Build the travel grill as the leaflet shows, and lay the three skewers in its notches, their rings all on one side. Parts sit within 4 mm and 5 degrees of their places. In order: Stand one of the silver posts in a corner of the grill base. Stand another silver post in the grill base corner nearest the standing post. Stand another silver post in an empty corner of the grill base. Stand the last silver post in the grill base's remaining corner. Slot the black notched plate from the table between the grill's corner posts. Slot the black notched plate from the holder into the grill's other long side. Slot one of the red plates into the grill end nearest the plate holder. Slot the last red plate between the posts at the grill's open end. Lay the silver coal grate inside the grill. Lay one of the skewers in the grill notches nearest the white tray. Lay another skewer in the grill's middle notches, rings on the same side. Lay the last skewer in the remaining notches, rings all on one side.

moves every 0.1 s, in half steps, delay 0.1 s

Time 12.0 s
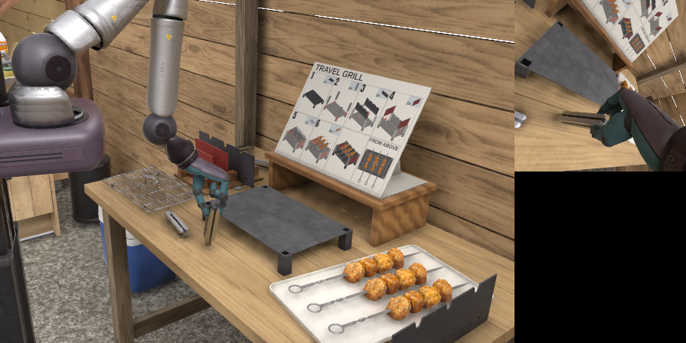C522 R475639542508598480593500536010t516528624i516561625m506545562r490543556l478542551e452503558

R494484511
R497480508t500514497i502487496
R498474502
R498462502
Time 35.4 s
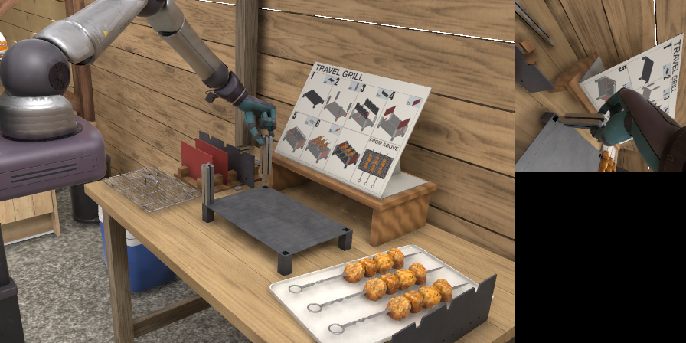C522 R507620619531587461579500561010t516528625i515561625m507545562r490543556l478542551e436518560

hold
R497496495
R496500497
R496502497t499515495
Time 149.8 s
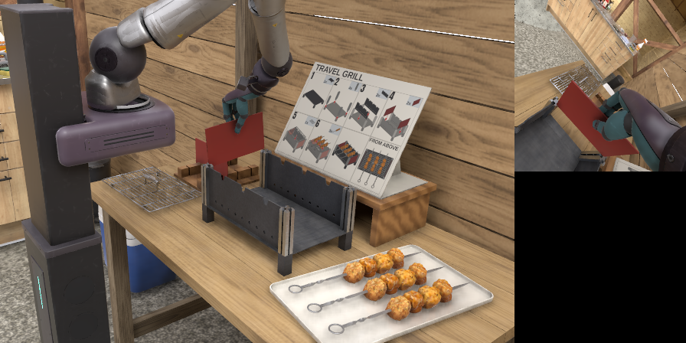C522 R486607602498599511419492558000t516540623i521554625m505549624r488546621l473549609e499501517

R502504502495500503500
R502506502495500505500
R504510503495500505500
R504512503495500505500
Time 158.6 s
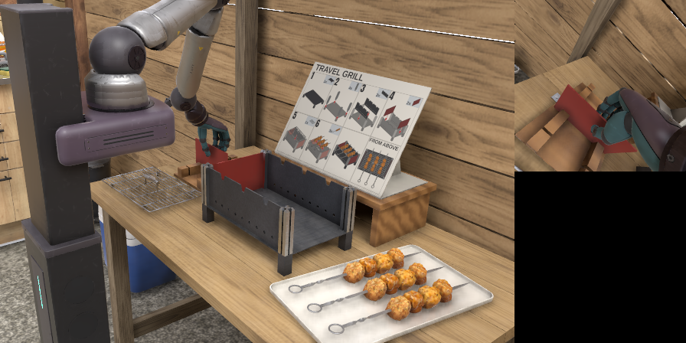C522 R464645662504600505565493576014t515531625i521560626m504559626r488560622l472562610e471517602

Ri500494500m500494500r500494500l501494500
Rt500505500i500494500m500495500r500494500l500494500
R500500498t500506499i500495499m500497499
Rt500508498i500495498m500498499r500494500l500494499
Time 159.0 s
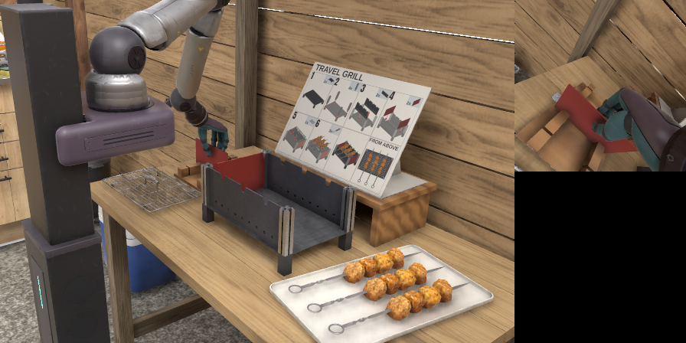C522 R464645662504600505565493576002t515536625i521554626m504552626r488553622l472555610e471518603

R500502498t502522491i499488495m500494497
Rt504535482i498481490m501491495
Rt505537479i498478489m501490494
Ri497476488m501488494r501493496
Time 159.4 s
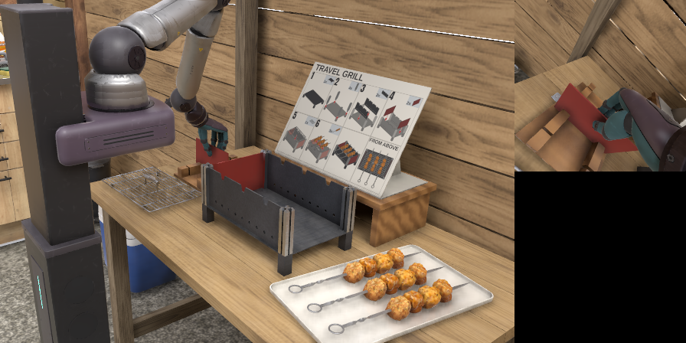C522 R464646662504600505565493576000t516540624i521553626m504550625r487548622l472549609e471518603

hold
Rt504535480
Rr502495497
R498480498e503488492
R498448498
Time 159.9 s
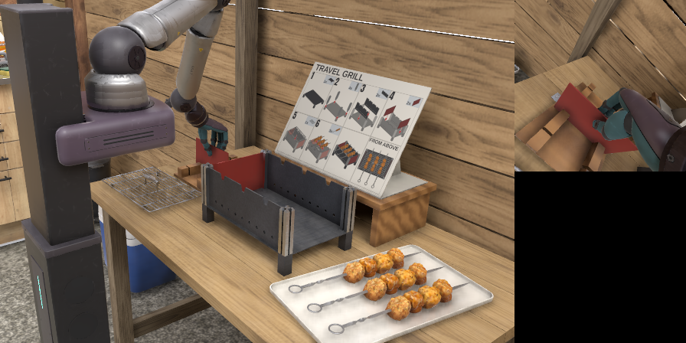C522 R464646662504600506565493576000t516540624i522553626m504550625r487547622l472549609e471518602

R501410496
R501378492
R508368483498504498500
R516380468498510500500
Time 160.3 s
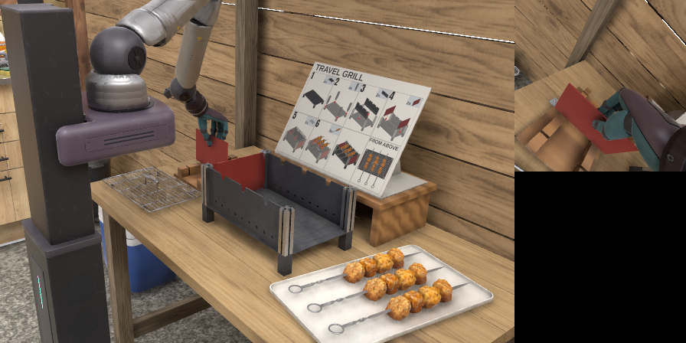C522 R464632661504600506565493576000t517540624i522553626m504550625r488546621l472549609e468503596

R527398451498516500500
R535414438500522500500e492426436
R542422425500526500500e493430432
R550424412498532500500
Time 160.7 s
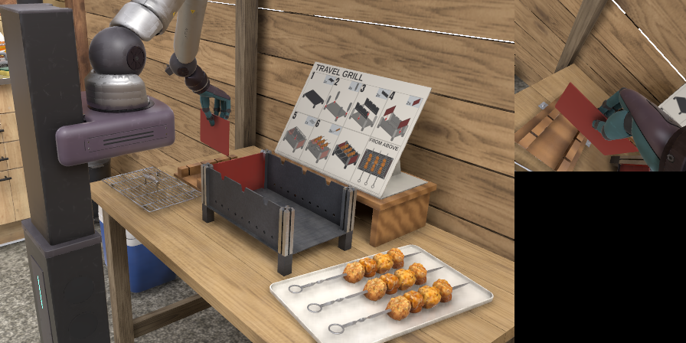C522 R469616654505600505572493569000t517540624i522553626m505550625r488546621l472549609e466489585

R560426399498536500500
R565430392498538500500t502536480i497476487m501489493r501497499
R568436386498540500500
R568444382498542500500
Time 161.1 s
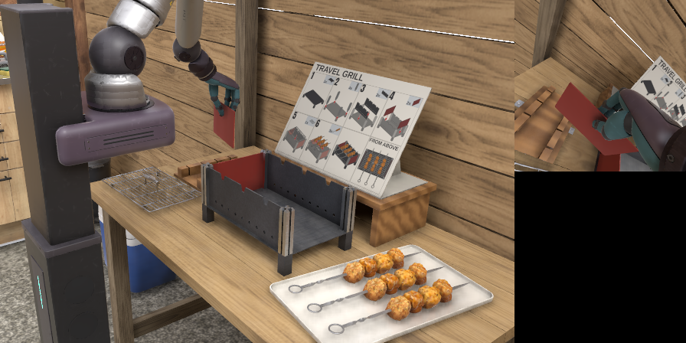C522 R478604638506600503584494554000t516540624i521553626m502549625r488546621l472549609e463478572

R571452380498544500500
R571460378498544500500
R573466379498544500500
R573474377498544502500
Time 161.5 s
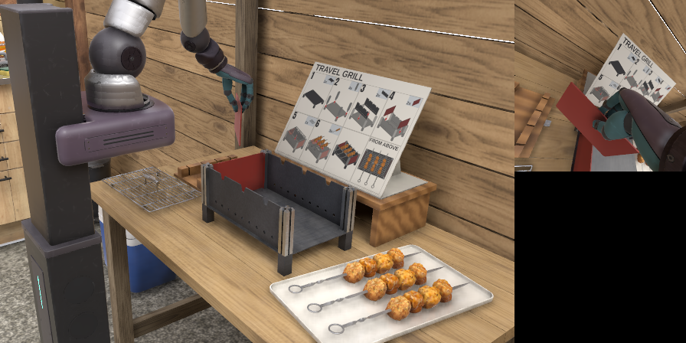C522 R490597619506600500595494532000t516540624i521553626m502549625r488546621l472549609e458470560

R574480375498544502500
R574488375498546500500
R574494375498546500500
R574498375498546500500
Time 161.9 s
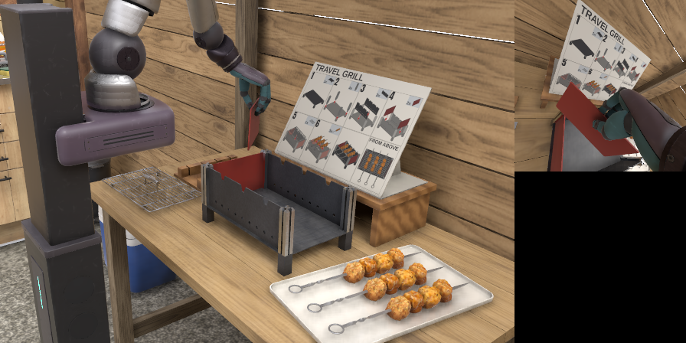C522 R502594598505600498600495507000t516540624i521553626m502549625r488546621l472549609e457467553

R574500375498544500500
R574500373498544500500
R574500373498546500500
R574500375496546499500t501535480i498475487m503489493
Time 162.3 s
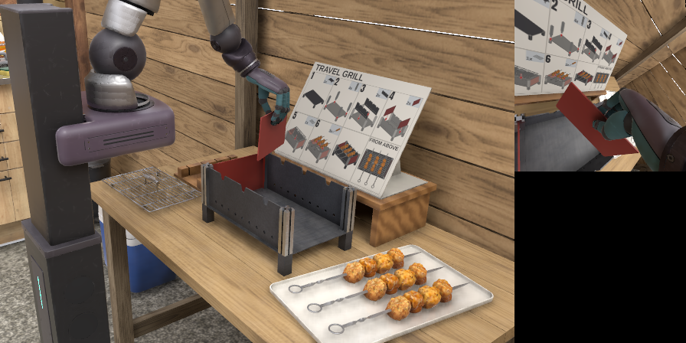C522 R513595581505600496599495484000t516540624i521553626m502549625r488546621l472549609e458467549

R573498377496544499500
R573496379498544500500
R568492382498542500500e530510472
R566490388498540500500e530510472
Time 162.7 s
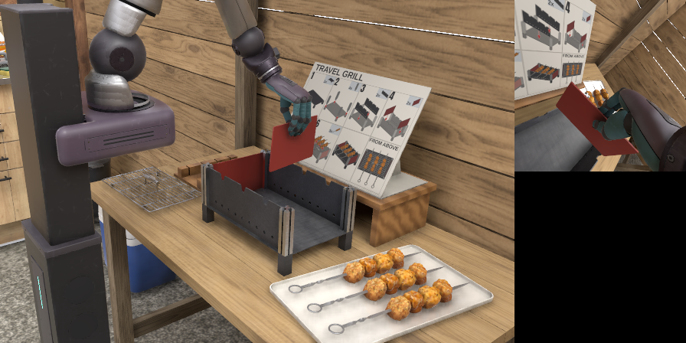C522 R527595558503600494590495457000t516540624i521553626m505549625r488546621l472549609e463468545

R556494401498536500500e530512476
R548502418498530500500
R535512438498522498500
R522522459498514498500
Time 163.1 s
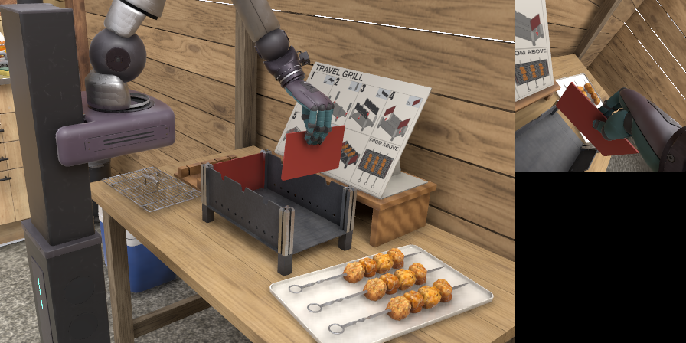C522 R536595542501600492580494440000t516540624i521553626m505549625r488546621l472549609e468471541

R511526475500508498500
R504522488
R501514494500502500500
hold
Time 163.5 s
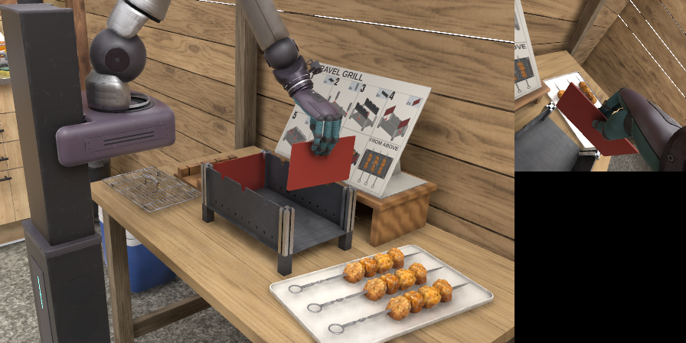C522 R538599538501600492577494436000t516540624i521553626m505549625r488546621l472549609e473473542

hold
hold
hold
hold
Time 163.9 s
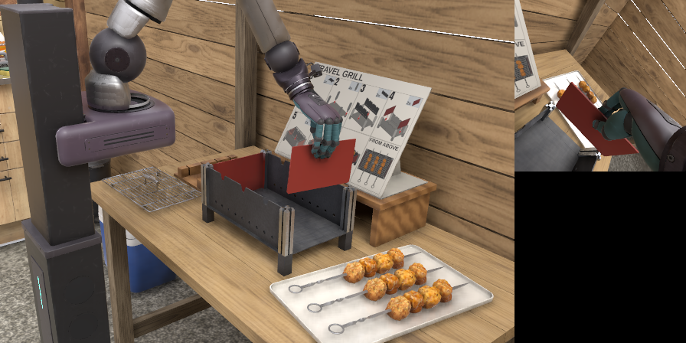C522 R538600538501600492577494436000t516540624i521553626m505549625r488546621l472549609e473474542

hold
R496498501
hold
Rt500535480m500489493r500498499
hold
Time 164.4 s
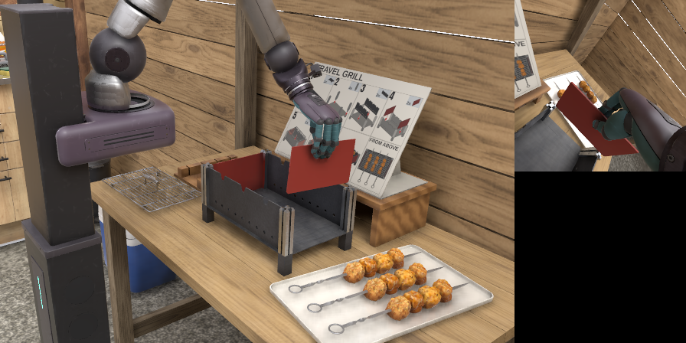C522 R538600538501600492577494436000t516540624i521553626m504549625r488546621l472549609e473474542

hold
R498498500
R496500499500500498500
R496504501499500496500m503488493
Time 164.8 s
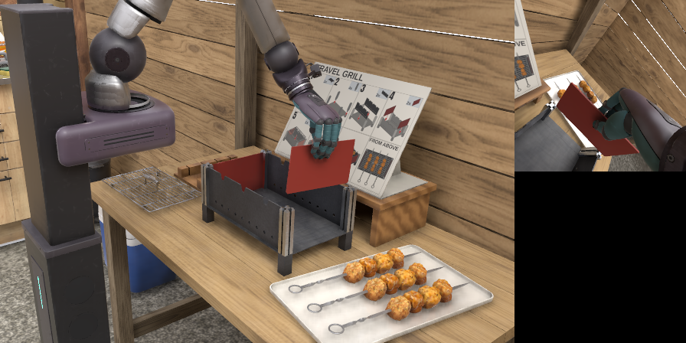C522 R538601538501600492577494436000t516540624i521553626m502549625r488546621l472549609e473474543

R494508503
R494508503499500496500
R494506503m500489493
hold
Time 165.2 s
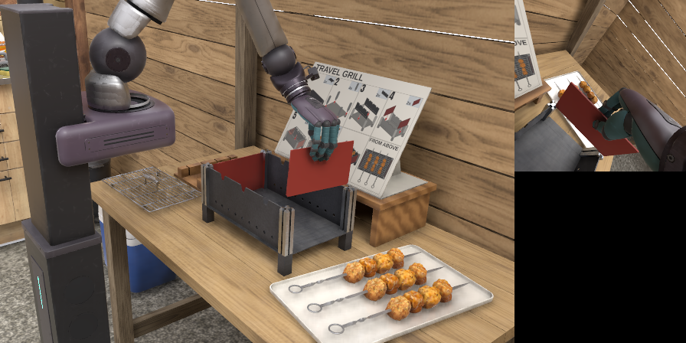C522 R538602539504600491576491436000t516540624i521553626m506550625r488546621l472549609e475475544

hold
Rm497490494r500498499
hold
hold
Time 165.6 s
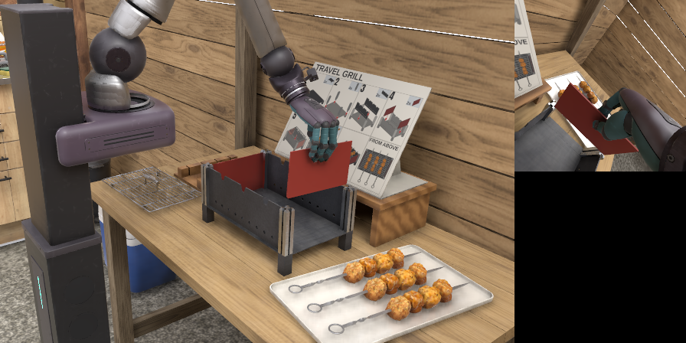C522 R537603539504600491576491436000t516540624i521552626m508550625r487546621l472549609e475475544

R500496498
R501496496498500500500m497489493
hold
R501498496
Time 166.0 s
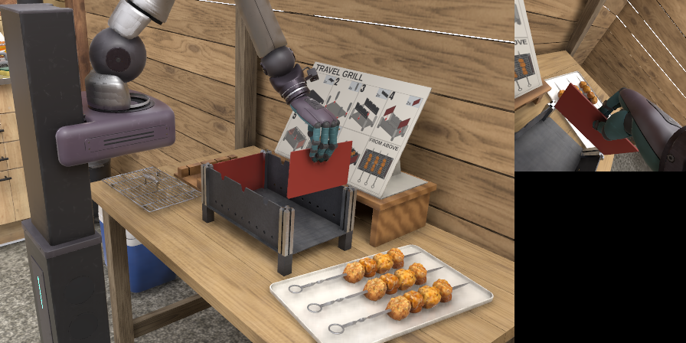C522 R538603539504599490576491436000t515540624i521553626m504550625r487547622l472549609e475475544

R501498496
hold
R501496496
hold
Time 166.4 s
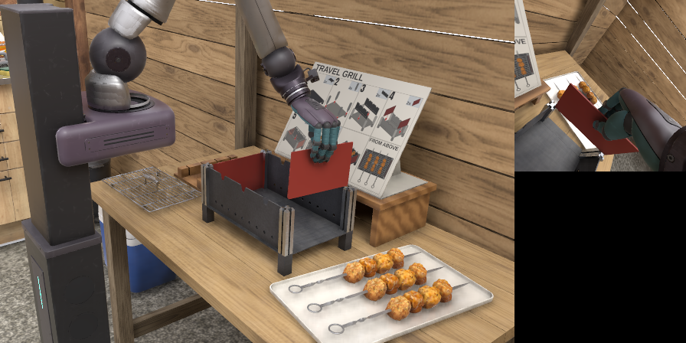C522 R538603538504599490576491436000t515540624i521553626m502549624r487547622l472549609e475475544

hold
hold
R498500498500498500500
R500502498
R500506498
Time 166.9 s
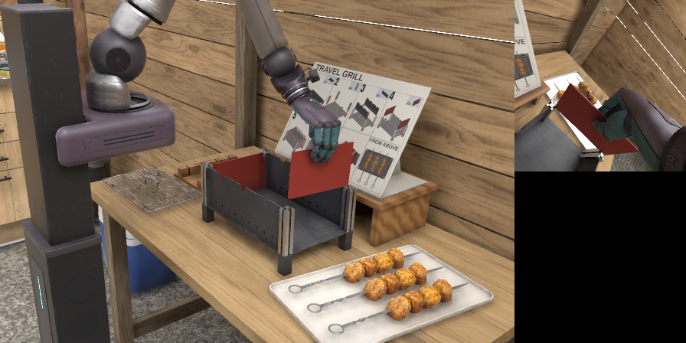C522 R538603538504599490577491437000t515540624i521553626m502549624r487547622l472549609e476475544

R500508498500498502500
R500508500498498502500
R502508500497500504500
R504506503
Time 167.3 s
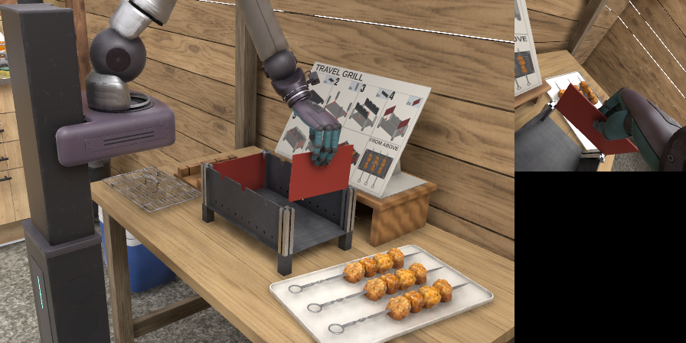C522 R539605538503599490577491437000t515540624i521553626m502549624r487547622l472549609e477477545

R505504505498500502500
hold
hold
hold
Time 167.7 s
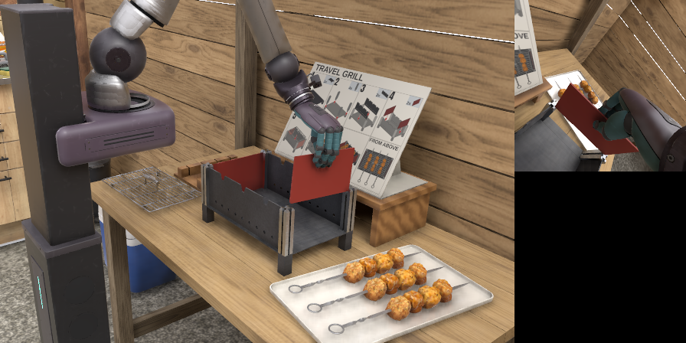C522 R540606539502599488577491437000t515540624i521553626m502549624r487547622l472549609e479478546

hold
R498498500
R498500500502500498500
R496502499
R496502497503500496500
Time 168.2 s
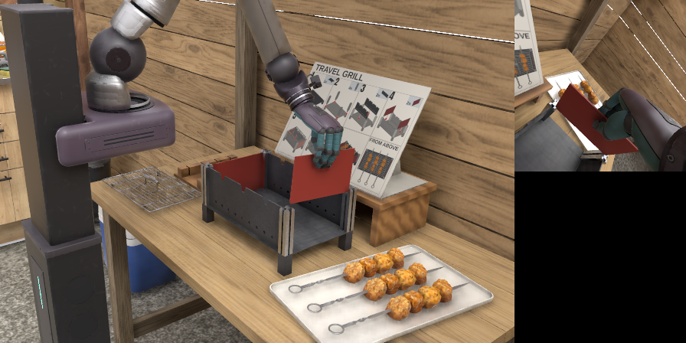C522 R540607539502599489578491437000t515540624i521553626m502549624r487547622l472549609e479478546

R494504497503500496500t501535481i498474486m503488493r501497499
R495506495505500495500
R493508495505500495500
R493510493505500495500
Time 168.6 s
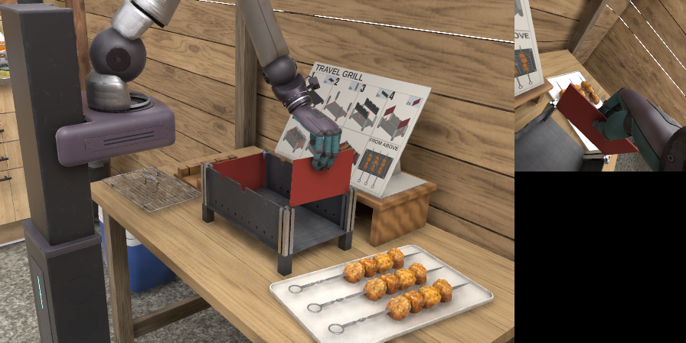C522 R539608538505599491577490437000t515540624i521552626m503549624r487546622l472549609e479478546

R493508495505500497500
hold
hold
hold
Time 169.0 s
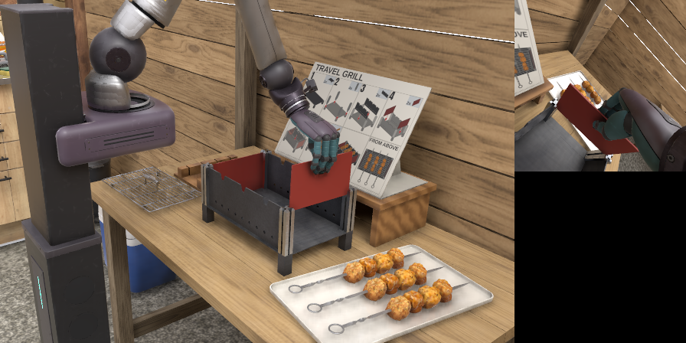C522 R538610538506600493577490437000t515540624i521552626m503549624r487546622l472549609e480479546

hold
R498516500500500498500
R498536498
R498556498502500498500
R498564498502500498500
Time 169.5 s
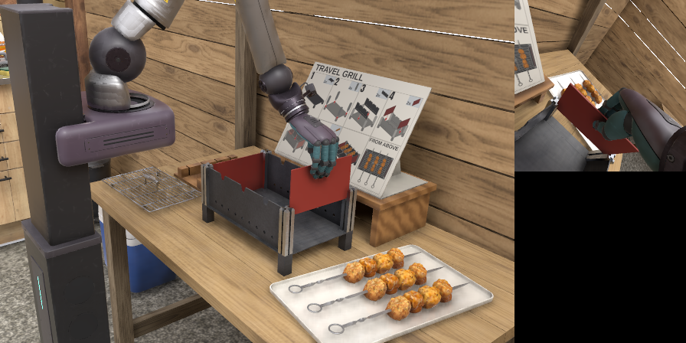C522 R538615538507599493577490437000t515540624i521552626m503549624r487546622l472549609e484483547

R498568498502500498500
R496570497
R498568498502500498500m502489494
R498562498
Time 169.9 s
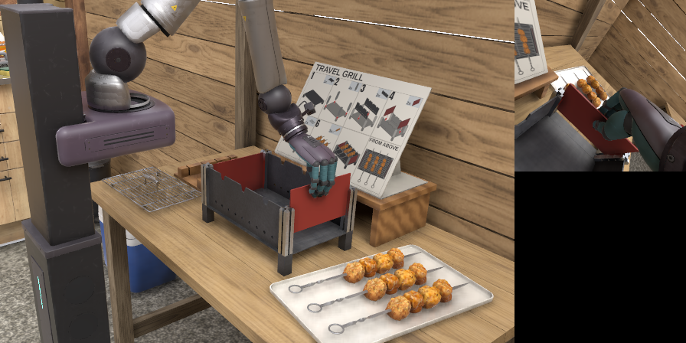C522 R538625538508600494577490437000t515540624i521552626m503549624r487546622l472549609e491490548

R498550498502500498500
R498538498t500535481m499490495r501497498
R498522500
hold
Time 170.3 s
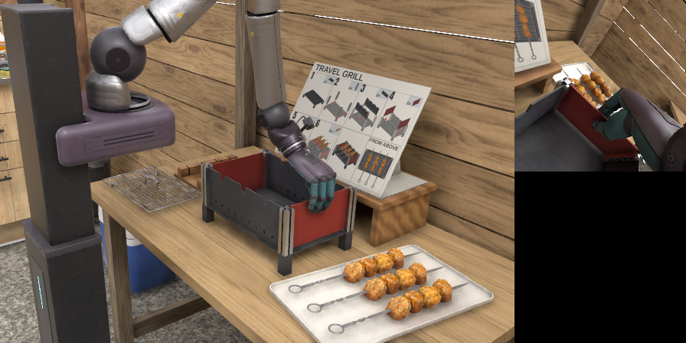C522 R538634537508600495577490437000t515540624i521552626m503549625r487546622l472549609e498499549

Rt501535481m502489493
hold
hold
Rm498491495
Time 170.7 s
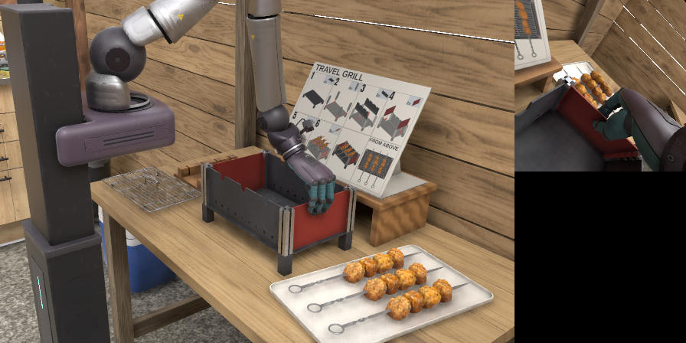C522 R538635537508600495577490437000t515539624i521552626m508550625r487546621l472549609e498499549

R500500500t499519492i499487494m498494497r500499499
Rt500501500i499500500m499500500r500500501
R498498500t500498500i500502500m501502500r500502500l500502500
Rt500497500i500504500m501504500r500505500l499504500
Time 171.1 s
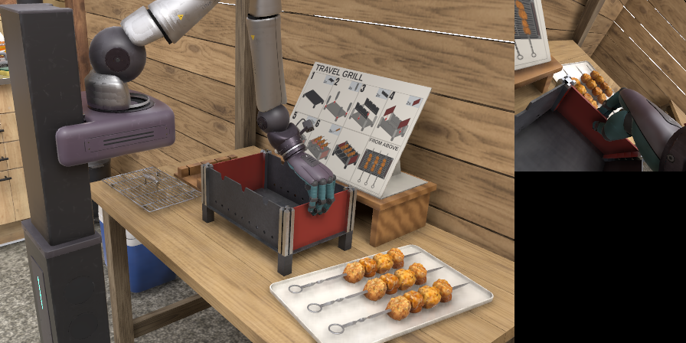C522 R538635537509599495577490437000t515537625i521554626m507551625r487547622l472549609e498499549

Rt500491500i500513501m502513501r499515500l499512500
Rt500484499i500518499m501518500r500517500l500520501
Rt500489500i500514499m499511500
Rt500495500i500505499m497507499r501510500l501509500
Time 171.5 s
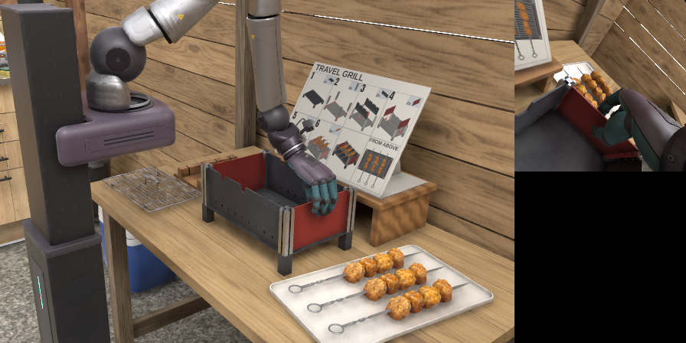C522 R538635538508600495577490437025t515526624i521567626m508565626r487562622l472564609e498499549

Rl501504500
Rt500501500m497501500
Ri500499500
hold
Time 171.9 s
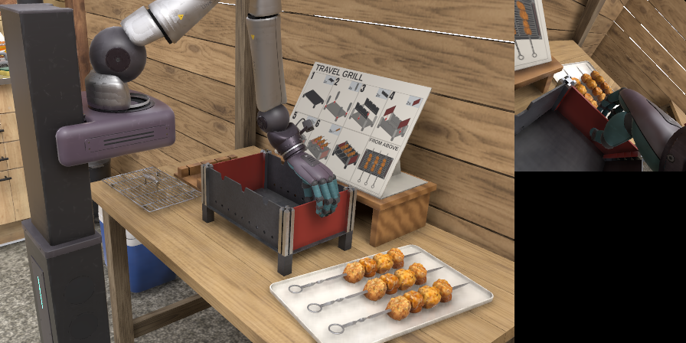C522 R538635537508600495577490437030t515524624i521569625m505569625r488569622l473571610e498499549

R498498498
R500496498
R498480498
R498450500
R496428516500496500500
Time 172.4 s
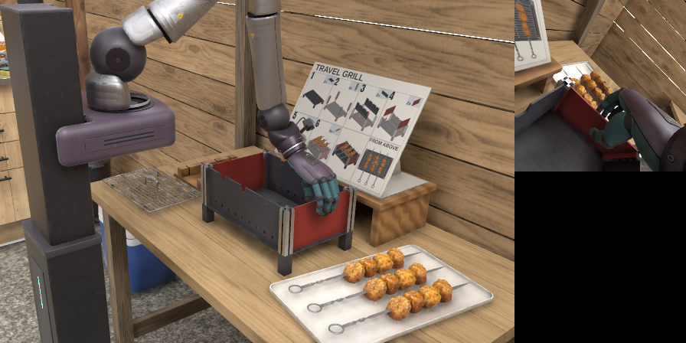C522 R538632537508600495577490437029t515524624i521569625m504569625r488569622l473571610e497497549

R492418545500488500500
R485432579500480500500
R481458610502472502500
R473480625502466502500e471484534
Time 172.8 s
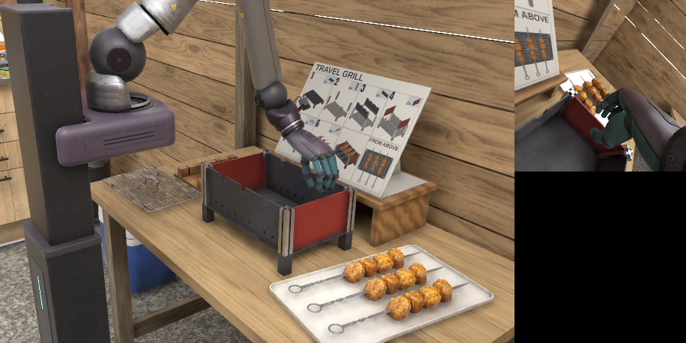C522 R537621548509600496582490444029t515524624i521569625m504569625r488569622l473571610e487487552

R460492630502462502500e479492536
R441496623502460502500
R422498613502458502500
R405500602502458502500
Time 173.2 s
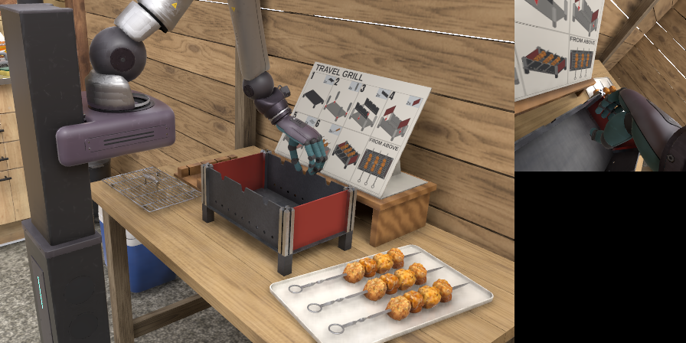C522 R529620569508600498593492464029t515524624i521569625m504569625r488569622l473571610e484486558

R396500595502458502500
R391500590502458502500
R389500588501458504500
R389500586501460504500e475498535
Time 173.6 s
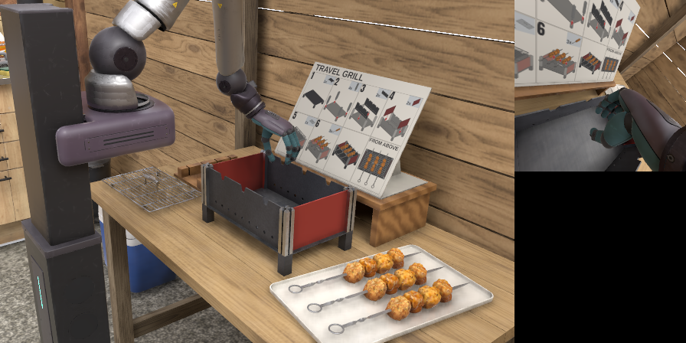C522 R514620583507600500598493484029t515524624i521569625m504569625r488569622l473571610e480485563

R389498588501460504500
R389498586502460502500
R387500586502458502500
R387500586501458504500
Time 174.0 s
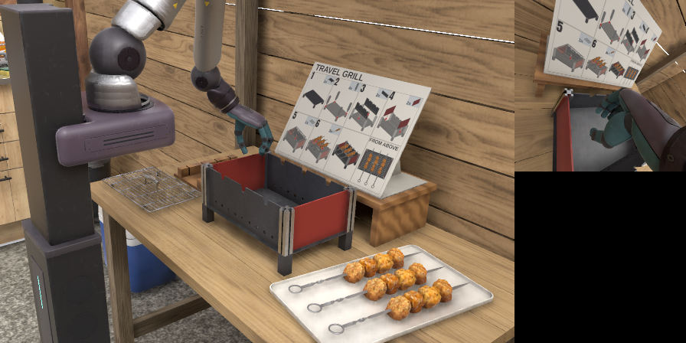C522 R493620600505600502599495510029t515524624i521569625m504569625r488569622l473571610e474485572

R389500586501458504500
R389498586501458504500
R389500588503458505500e470512542
R389500586504458503500e472516543
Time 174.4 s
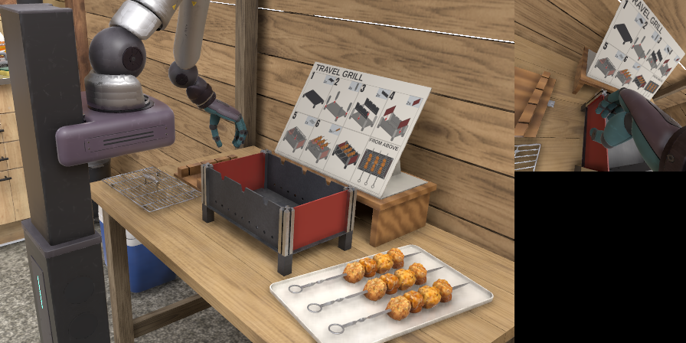C522 R475620615502600503594497533029t515524624i521569625m504569625r488569622l473571610e468486580

R388504584502460502500
R383510573502460502500
R379520562501462504500
R375534546501466504500
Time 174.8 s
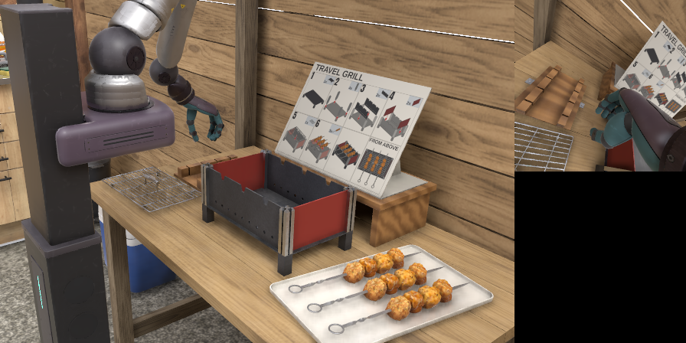C522 R459621627500600504586498552029t515524624i521569625m504569625r488569622l473571610e464489586

R373546531501468504500
R374554519502472502500
R377556514502474502500
R388556509502476502500
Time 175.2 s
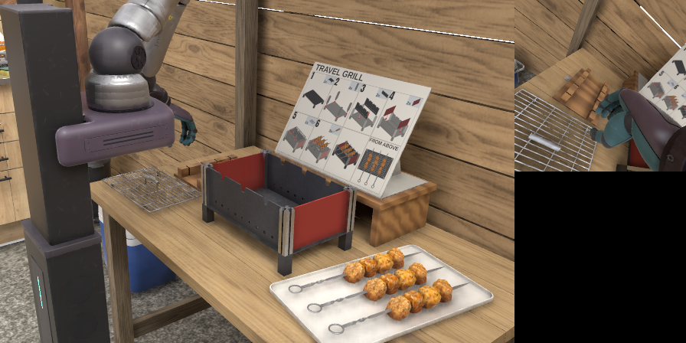C522 R438629633498600505575499566029t515524624i521569625m504569625r488569622l473571610e458497597

R400554507502480502500
R423556504502484502500
R451556501
R476554499500494500500e490562531
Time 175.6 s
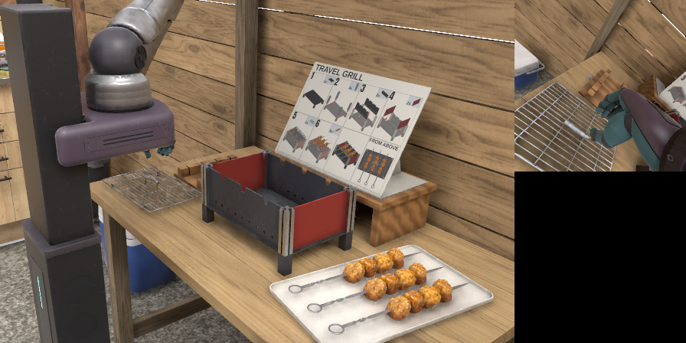C522 R422638635496600505567499574029t515524624i521569625m504569625r488569622l473571610e450508608

R490546499e497552524
R496534497
R498518498502500500500
hold
